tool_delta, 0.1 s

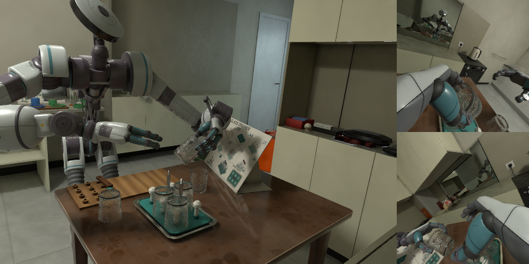R -159 274 935, 71 38 60, 68 -12 -73, 92, tips 21 2 153, 34 114 155, 9 114 155. L 7 322 1061, -71 56 -42, -49 3 87, 70, tips 20 -13 153, 33 -103 154, 9 -104 154. Base. Camera 572, 2 24 97, 100 -7 0

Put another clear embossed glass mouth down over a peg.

R516483488493520507501t500500500i500500500m500500500 L535504506502520498486t501475497i499511499m500515498 B500500500
